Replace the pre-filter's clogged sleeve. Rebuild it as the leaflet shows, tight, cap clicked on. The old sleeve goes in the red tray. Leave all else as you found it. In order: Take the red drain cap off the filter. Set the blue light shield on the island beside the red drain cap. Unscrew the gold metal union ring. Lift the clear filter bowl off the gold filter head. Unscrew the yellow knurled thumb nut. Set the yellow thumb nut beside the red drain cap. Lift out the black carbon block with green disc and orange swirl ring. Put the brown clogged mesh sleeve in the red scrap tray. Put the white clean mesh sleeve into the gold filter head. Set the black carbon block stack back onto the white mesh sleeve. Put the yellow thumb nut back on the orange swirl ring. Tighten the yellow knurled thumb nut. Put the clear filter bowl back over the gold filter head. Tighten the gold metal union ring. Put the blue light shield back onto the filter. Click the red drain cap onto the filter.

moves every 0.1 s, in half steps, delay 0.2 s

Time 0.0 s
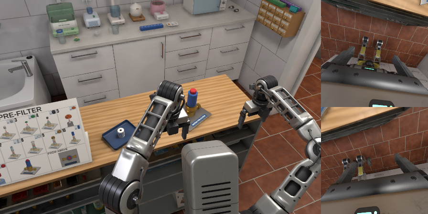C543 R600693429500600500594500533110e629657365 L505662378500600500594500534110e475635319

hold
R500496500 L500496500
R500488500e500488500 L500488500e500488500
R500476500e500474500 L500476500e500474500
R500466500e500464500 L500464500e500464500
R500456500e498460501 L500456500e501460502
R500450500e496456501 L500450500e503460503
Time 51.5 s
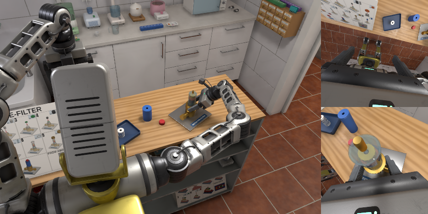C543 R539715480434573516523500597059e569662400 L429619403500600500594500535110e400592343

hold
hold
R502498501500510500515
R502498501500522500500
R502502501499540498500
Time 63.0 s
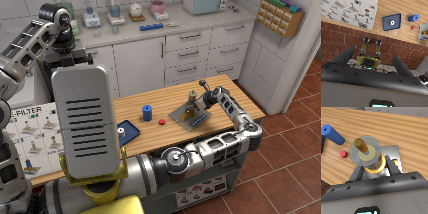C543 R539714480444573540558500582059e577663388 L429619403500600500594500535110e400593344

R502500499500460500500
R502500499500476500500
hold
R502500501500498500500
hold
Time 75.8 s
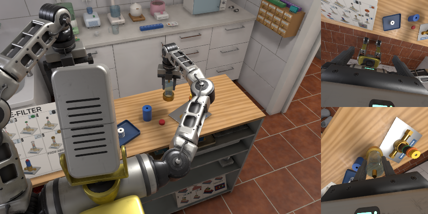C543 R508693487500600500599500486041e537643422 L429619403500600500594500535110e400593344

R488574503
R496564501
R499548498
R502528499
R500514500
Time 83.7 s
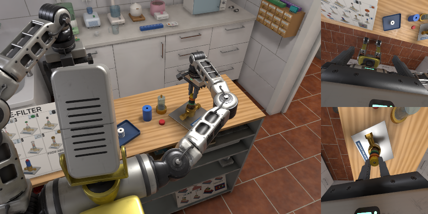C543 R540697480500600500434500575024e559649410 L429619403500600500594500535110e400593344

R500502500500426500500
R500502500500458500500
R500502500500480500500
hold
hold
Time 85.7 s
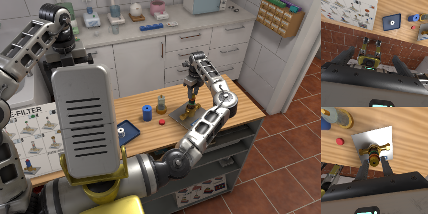C543 R540697480500600500578500563036e558647410 L429619403500600500594500535110e400593344

R500500500500610500500
R500498500500610500500
R500500500500610500500
R500500500500610500500e499494498
R500500500500610500500
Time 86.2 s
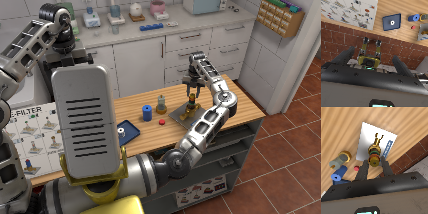C543 R540697480500600500593500464036e558647410 L429619403500600500594500535110e400593344

R498498501500610500500
R500500500500610500500
R500500500500610500500e499496498
R500502500500612500500
R500500500502612499500e501490496
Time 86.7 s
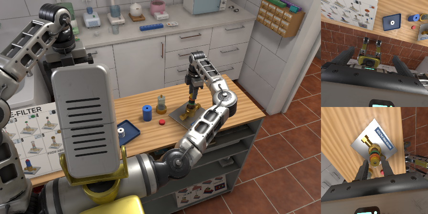C543 R540697480500600499515499401036e558646410 L429619403500600500594500535110e400593344

R500500500502604499500
R500498500500574500500
R500500500500538500482
R500502500500498500500
R502500499500462500500
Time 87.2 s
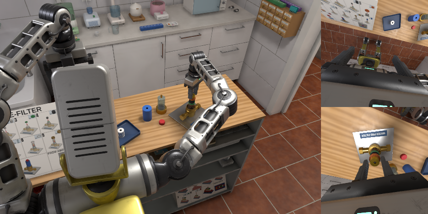C543 R540697480500600500434500425031e557645410 L429619403500600500594500535110e400593344

R502500499500426500500
R502500499500402500500
R502500501500392500500e499500502
R502500501500390500500
R502500501500390500500
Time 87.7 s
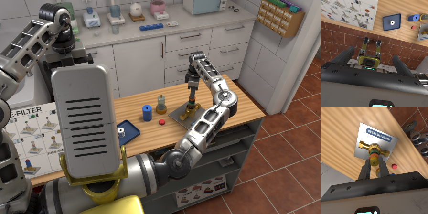C543 R540697480500600500487500401024e558646410 L429619403500600500594500535110e400593344

R502500501500390500500e499500502
R502500501500390500500
R501500502500390500500
R501500502500390500500
R501500502500390500500e498498501
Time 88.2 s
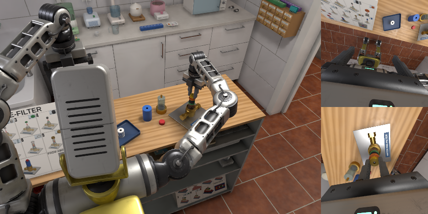C543 R540697479500600500580500440024e558646410 L429619403500600500594500535110e400593344

R501500502500390500500
R501500502500390500500
R501500502500388500500
R501500502500388500500e500500500
R501500502500390500500
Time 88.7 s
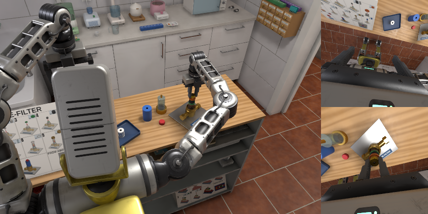C543 R540697479500600500592500539024e558647410 L429619403500600500594500535110e400593344

R499500502500390500500
R499500502500390500500e499500498
R501500502500390500500
R501500502500390500500
R501500502500390500500e500500500
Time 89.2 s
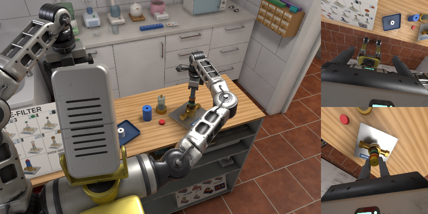C543 R540697479500600500512500599024e558648410 L429619403500600500594500535110e400593344

R498500501500390500500
R500500500500390500500
R500500500498388501500
R500500500498394501500e498498501
R500500500500424500500
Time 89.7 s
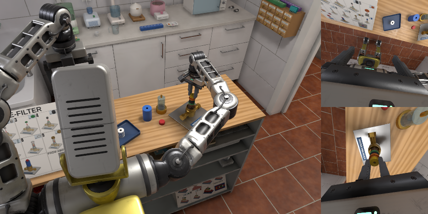C543 R540697480500600500420500559024e559649410 L429619403500600500594500535110e400593344

R500500500500458500500
R500500500500482500500
hold
hold
R500500500500522500512
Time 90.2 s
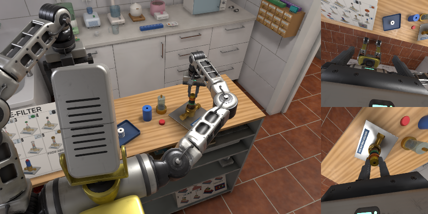C543 R540697480500600500401500514024e558649410 L429619403500600500594500535110e400593343

R500500500500546500500
R500500500500574500500
R500500500500598500500e499494498
R500500500500608500500
R500500500500610500500
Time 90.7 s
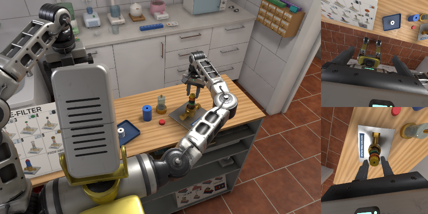C543 R540697480500600500416500554036e558649410 L429619403500600500594500535110e400593343

R500500500500610500500
R500500500500610500500e499494498
R500500500500610500500
R500498500500610500500
R500500500500610500500
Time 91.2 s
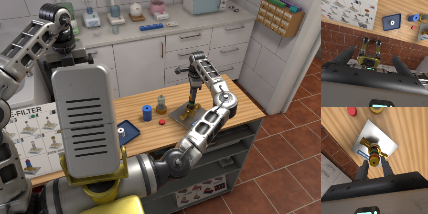C543 R540697480500600500505500600036e558648410 L429619403500600500594500535110e400593344

R500502500500610500500e499496502
R500500500500610500500
R500498500500612500500
R500500500500612500500e498492501
R500500500500610500500
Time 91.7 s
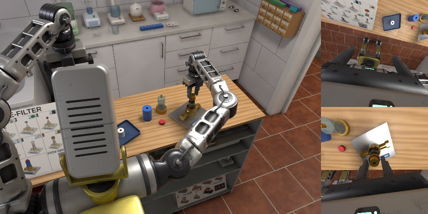C543 R540697480500600500589500546036e558648410 L429619403500600500594500535110e400593344

R500500500500610500500
R500502500500610500500
R500500500500610500500e498494501
R500500500500610500500
R500498500500610500500
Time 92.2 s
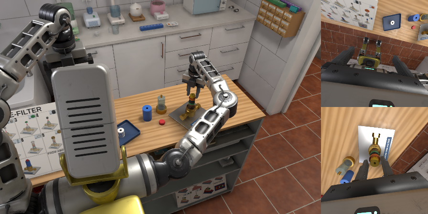C543 R540697480500600500583500445036e558647410 L429619403500600500594500535110e400593343

R500500500500610500500e499494498
R500500500500610500500
R500500500500610500500
R500502500500610500500
R500500500500604500500e499496498
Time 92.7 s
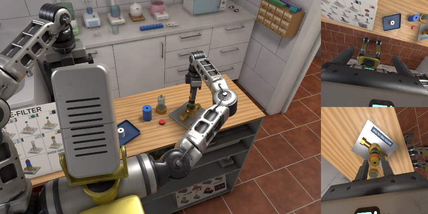C543 R540697480500600500494500400036e558645410 L429619403500600500594500535110e400593343

R500500500500576500500
R500498500502538499482
R500500500500496500500
R500500500500462500500
R501500502500428500500e499498498
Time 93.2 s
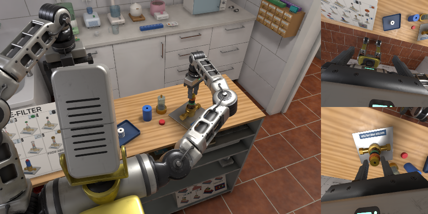C543 R540697480500600500434500425024e558645410 L429619403500600500594500535110e400593344

R501500502500402500500
R502500501500390500500
R502500501500388500500
R502500501500390500500e500500500
R501500502500390500500
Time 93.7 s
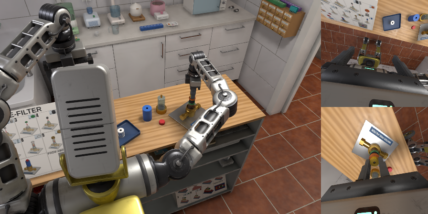C543 R540697480500600500508500400024e558646410 L429619403500600500594500535110e400593344

R501500502500388500500
R501500502500388500500e500502500
R501500502500390500500
R501500502500390500500
R501500502500388500500e498498501
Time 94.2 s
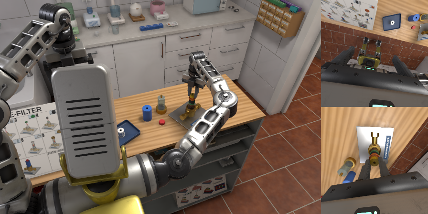C543 R540697479500600500591500457024e558647410 L429619403500600500594500535110e400593344

R501500502500388500500
R501500502500390500500
R501500502500390500500
R501500502500390500500e500500500
R501500502500390500500
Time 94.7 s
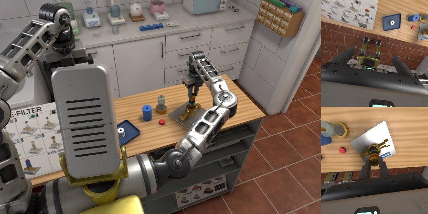C543 R540697479500600500582500557024e558647410 L429619403500600500594500535110e400593344

R501500502500388500500
R501500502501388502500
R501500502500390500500e499496498
R501500502500390500500
R500500500500390500500
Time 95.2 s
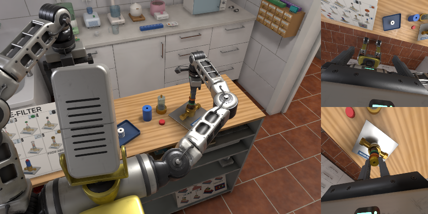C543 R540697480500600500490500600024e558648410 L429619403500600500594500535110e400593343

R500500500500390500500
R500500500500390500500
R500500500500396500500e500498500
R500500500500424500500
R500500500500458500500
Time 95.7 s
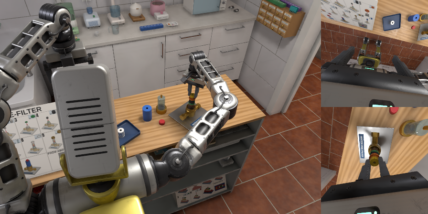C543 R540697480500600500409500542024e559649410 L429619403500600500594500535110e400593344

R500500500500482500500
hold
hold
R500500500500520500512
R500500500500546500500
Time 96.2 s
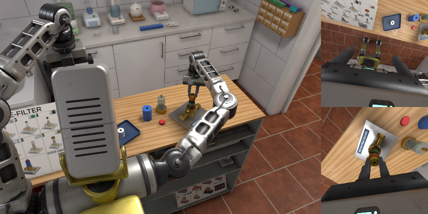C543 R540697480500600500401500514024e558649410 L429619403500600500594500535110e400593344

R500500500500576500500
R500500500500598500500e499494498
R500500500500608500500
R500500500500610500500
R500500500500610500500
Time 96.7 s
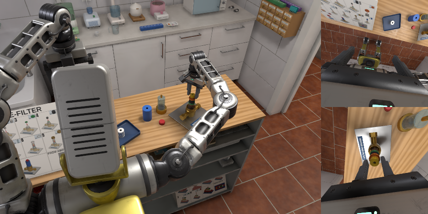C543 R540697480500600500429500570036e558648410 L429619403500600500594500535110e400593344

R500500500500610500500e499494498
R500500500500610500500
R500498500500610500500
R500500500500610500500
R500502500500610500500e500496500
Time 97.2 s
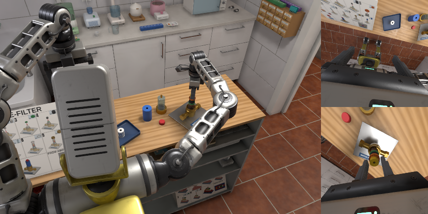C543 R540697480500600500526500597036e558648410 L429619403500600500594500535110e400593344

R500500500500610500500
R498498501500610500500
R500500500500610500500e498494501
R500500500500610500500
R500500500500610500500
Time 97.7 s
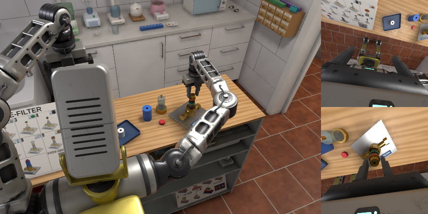C543 R540697480500600500597500526036e558648410 L429619403500600500594500535110e400593344

R500500500500610500500e499498502
R502500499500610500500
R500500500500610500500e499494498
R500500500500610500500
R498500501500610500500
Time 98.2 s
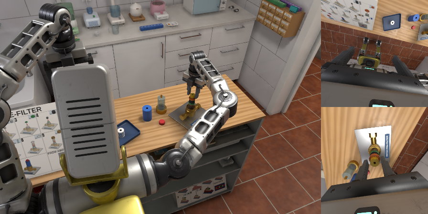C543 R540697480500600500570500429036e558647410 L429619403500600500594500535110e400593344

R500502500500612500500e499494498
R502500499500612500500
R500498500500610500500
R500500500500604500500
R500500500500574500500
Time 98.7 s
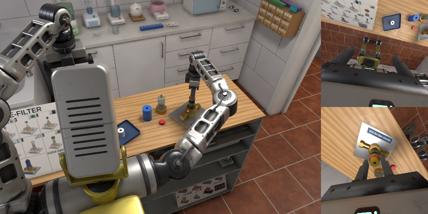C543 R540697480500600500473500404036e558645410 L429619403500600500594500535110e400593343

R500500500500538500482e499496498
R500500500500498500500
R500500500500462500500
R500500500500426500500
R500500500500402500500e500498500
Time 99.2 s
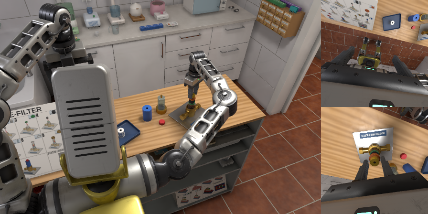C543 R540696480500600500439500421036e558645410 L429619403500600500594500535110e400593343

R501500502502392499500
R501500502500390500500
R501500502500390500500
R501500502500390500500e499500498
R501500502500390500500
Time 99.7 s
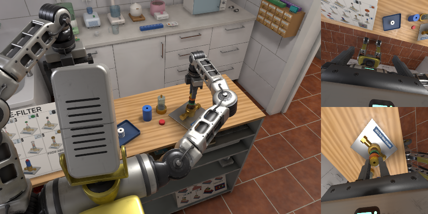C543 R540697479500600499529499404024e558646410 L429619403500600500594500535110e400593343

R501500502500390500500
R501500502500390500500
R501500502500388500500e500500500
R501500502500388500500
R501500502501390502500
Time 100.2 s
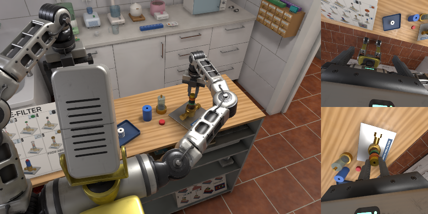C543 R540696479500600500597499477024e558647410 L429619403500600500594500535110e400593344

R501500502501390502500e500498500
R501500502500390500500
R501500502500390500500
R501500502500390500500
R501500502500390500500e500500500
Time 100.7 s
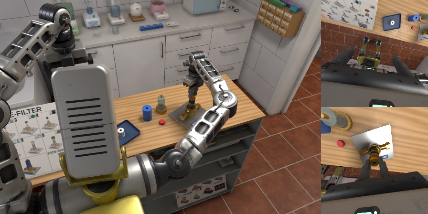C543 R540696479500600500568500573024e558647410 L429619403500600500594500535110e400593344

R501500502500390500500
R501500502500390500500
R501500502500390500500
R501500502500390500500e498496501
R501500502500388500500
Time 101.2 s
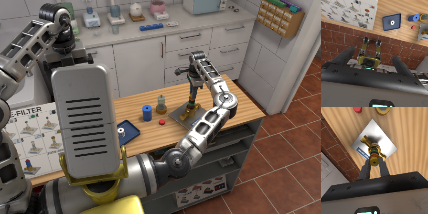C543 R540696480500600500470500595024e558648410 L429619403500600500594500535110e400593343

R501500502500388500500
R500500500500396500500
R500500500500426500500
R501500502500458500500
R501500502500482500500
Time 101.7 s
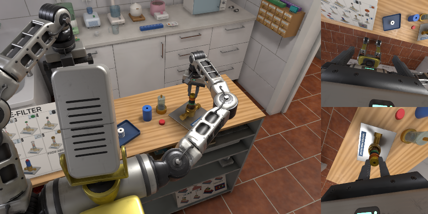C543 R540696480500600500404500527024e559649410 L429619403500600500594500535110e400593344

hold
hold
R500500500499520498512e498492501
R500500500499546498500
R500500500500576500500
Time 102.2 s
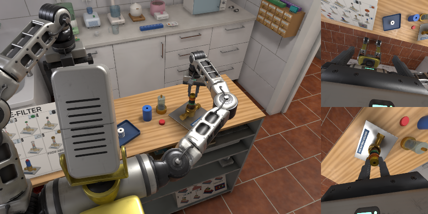C543 R540696480500600500401500516025e558649410 L429619403500600500594500535110e400593344

R500500500500598500500
R500500500500608500500e498494501
R500500500500610500500
R500498500500610500500
R500500500500610500500
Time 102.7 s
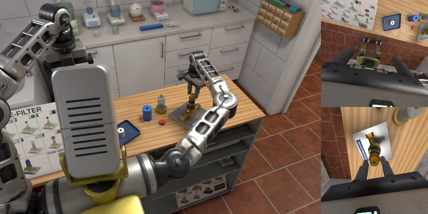C543 R540696480500600500445500584036e558648410 L429619403500600500594500535110e400593343

R500500500500610500500e499492498
R500500500500610500500
R500500500500610500500
R500502500500610500500
R500500500500610500500e498494501
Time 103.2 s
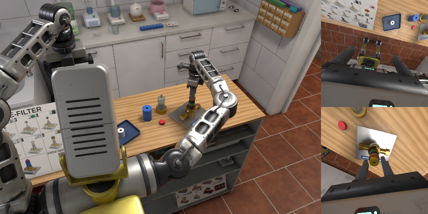C543 R540696480500600500545500589036e558647410 L429619403500600500594500535110e400593344

R500500500500610500500
R500498500500610500500
R500500500500610500500
R500500500500612500500e499494498
R500500500500610500500
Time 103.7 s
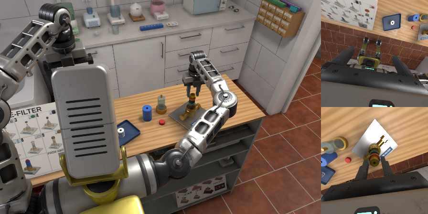C543 R540696480500600500600500505036e558647410 L429619403500600500594500535110e400593344

R500500500500610500500
R500500500500610500500e499496498
R500500500500610500500
R500500500500610500500
R500500500500610500500e499496498
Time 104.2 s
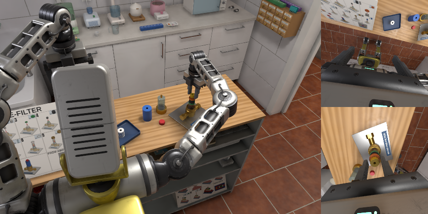C543 R540696480500600500554500416036e558646410 L429619403500600500594500535110e400593344

R500500500500610500500
R500500500500610500500
R500500500500606500500e501496496
R502500499502576499500
R500500500502538499482
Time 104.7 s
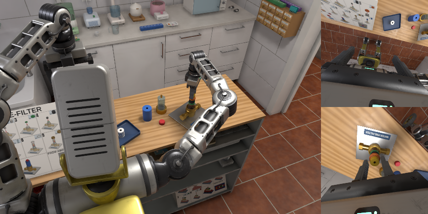C543 R540696480500600499454499411036e557645410 L429619403500600500594500535110e400593344

R500502500500496500500
R500500500500460500500
R501500502500424500500
R501500502500398500500e498498501
R501500502500388500500
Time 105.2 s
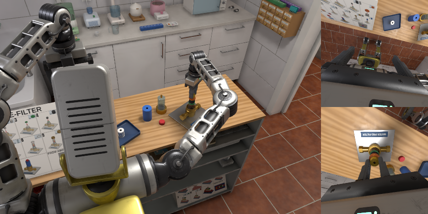C543 R540696480500600500450500413024e558645410 L429619403500600500594500535110e400593344

R501500502500386500500
R501500502500386500500
R501500502500386500500e499500502
R501500502500386500500
R501500502500386500500
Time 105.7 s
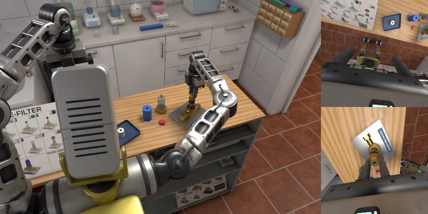C543 R540696480500600500552500414024e558646410 L429619403500600500594500535110e400593344

R501500502500386500500e498498501
R501500502500386500500
R501500502500386500500
R501500502500386500500
R501500502500386500500e499498498
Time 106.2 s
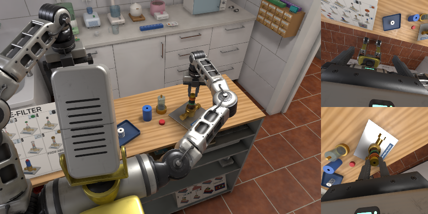C543 R540696480500600500600500506024e558646410 L429619403500600500594500535110e400593344

R501500502500386500500
R501500502500386500500
R501500502500386500500
R501500502500386500500
R501500502500386500500e499496498
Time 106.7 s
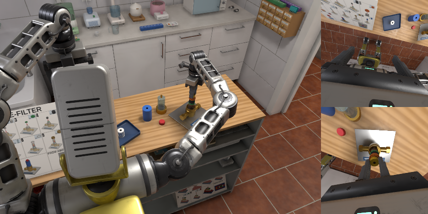C543 R540696480500600500541500591024e558647410 L429619403500600500594500535110e400593344

R501500502500386500500
R501500502500386500500
R501500502500386500500
R501500502500392500500
R501500502500422500500e499496498
